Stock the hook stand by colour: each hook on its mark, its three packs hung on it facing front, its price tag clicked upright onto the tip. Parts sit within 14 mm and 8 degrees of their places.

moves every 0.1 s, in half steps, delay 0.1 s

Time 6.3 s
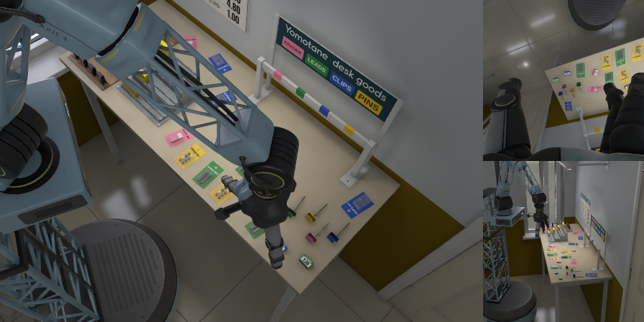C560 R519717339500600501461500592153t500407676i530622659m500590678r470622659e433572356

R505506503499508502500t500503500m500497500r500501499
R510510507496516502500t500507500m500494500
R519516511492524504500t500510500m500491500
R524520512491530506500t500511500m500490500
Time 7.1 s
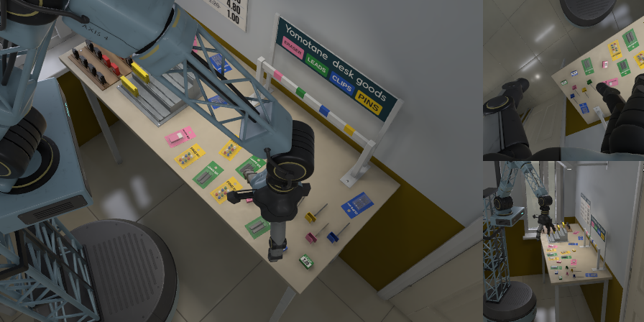C560 R525723342495600494490506599128t500423676i530625657m500573678r470625657e444577361

R534532521485544504500t500506500m500489500
R536534522486544502500t500507500m500488500
R536536525484544501500t500508500m500488500
R533538526483544500500t500508499m500488500
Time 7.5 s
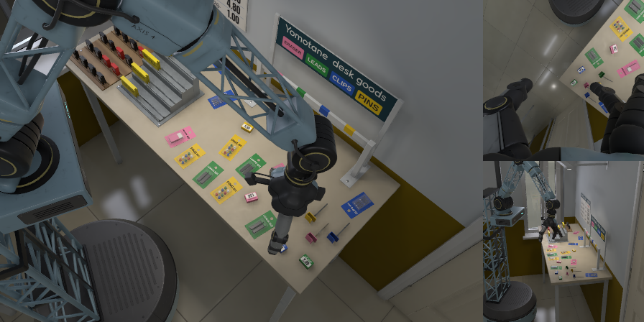C560 R532729347488598487522515596108t500429676i530625657m500561678r470625657e455584368

R533538526484544499500t500509500m500488500
R535538527484544499500t500509500m500488500
R537540528482544497500t500509500m500488500
R535544530481542496500t500509500m500488500
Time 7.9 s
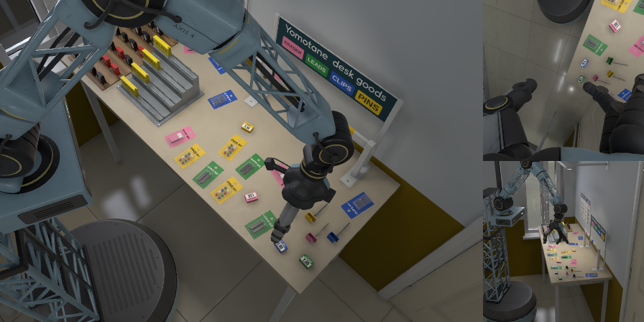C560 R539737352482597481551526582086t500438676i530625657m500547678r470625657e466593378

R534546531482542495500t500510500m500488500
R532546532482542495500t500509500m500488500
R533548533480542493500t500510500m500494500
R535550534481542492500t500511500m500495500
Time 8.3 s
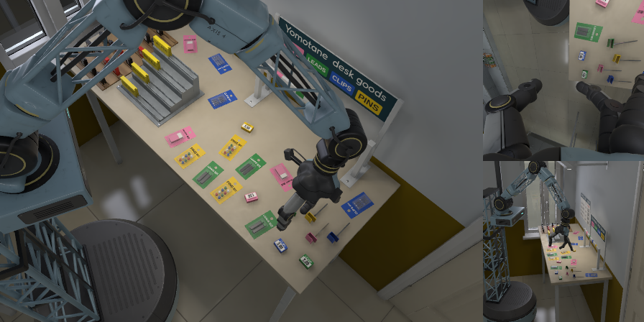C560 R545745357478594476572533562065t500447676i530625657m500535678r470625657e476604389

R535552534480542491500t500512500m500496500
R533554533478540490500t500512500m500497500
R534558536478540490500t500512500
R533560537479540488500t500503499i500499501m500496499
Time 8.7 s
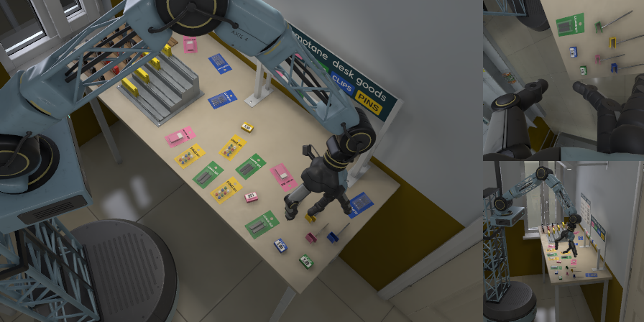C560 R553757365474591469589535528044t500460676i530625657m500528678r470625657e484619401

R533564537478538487500t500510497i500495504m500483495r500495504
R531566539477538484500t500502500i500499500m500500501r500501500
R530570541475536483500t500504500i500501499m500504501r500501499e519596564
R531572539475536483500t500500501m500508502e514602561
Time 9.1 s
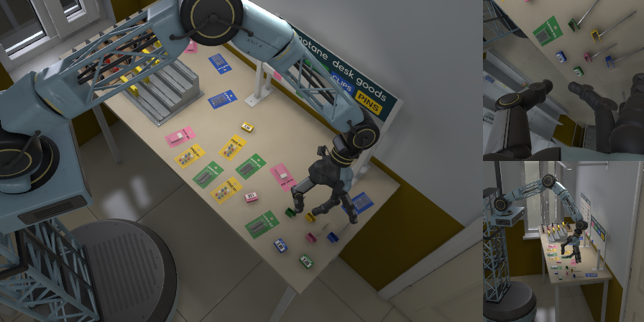C560 R559770372472588462596529496026t500469675i530622659m500518676r470622659e490636413

R530576538475534483500t500502501m500504501r500501499
R528578537475532480500
R523572533477528481500t500502500m500501500
R519562528480524484500
